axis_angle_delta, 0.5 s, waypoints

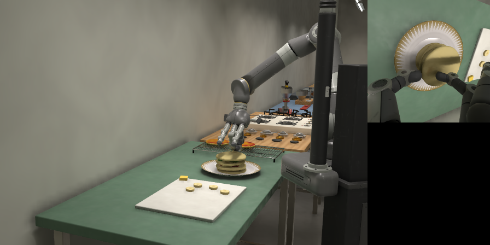R 423 235 82, -26 23 -94, -71 62 34, 30, tips 0 -28 157, 30 124 157, 0 26 160, -30 124 157. Base. Camera -1219 970 510, 94 -29 -17, -29 -96 1

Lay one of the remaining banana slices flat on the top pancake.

position: 1.6 -1.4 2.7; gripper: 3.2; thumb: 0.0 -0.1 0.0; index: 0.0 0.1 -0.1; middle: 0.0 0.0 0.0; ring: 0.0 -0.1 0.1
base: 0.0 0.0 0.0
